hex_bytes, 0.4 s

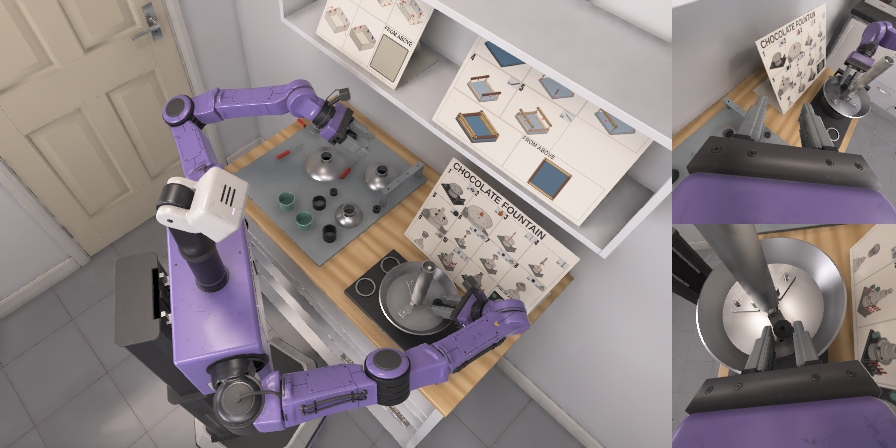R 280 1212 507, -57 69 44, 61 0 79, 28. L 81 989 870, 81 53 -26, -30 0 -95, 47. Base. Camera 1325, 0 85 53, 100 0 0

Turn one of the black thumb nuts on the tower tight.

86A7A386B800800800B2E8008008008008008008107FF8007FD
